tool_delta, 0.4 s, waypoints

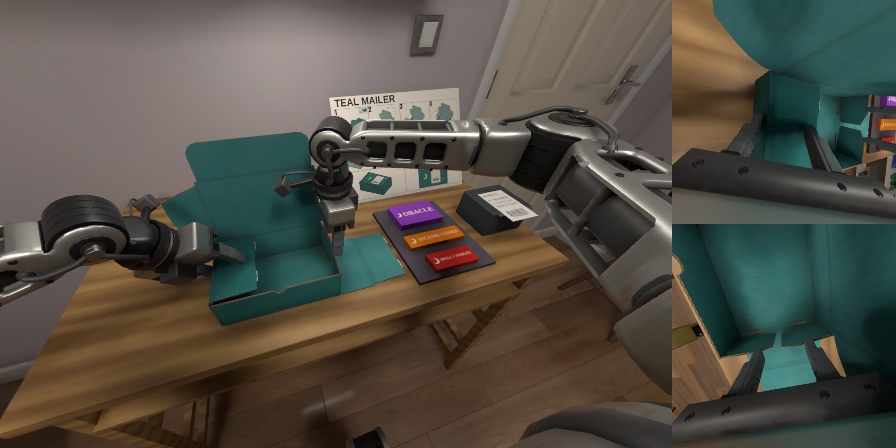R -8 352 354, -1 100 1, -30 -1 95, 56. L -212 353 286, 30 84 45, 91 -39 13, 59. Base. Head -17 41. Camera 434, 0 66 75, 100 0 0

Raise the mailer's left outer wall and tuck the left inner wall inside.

R499498510502500500501 L496500517517501501486 B500500500 E501500
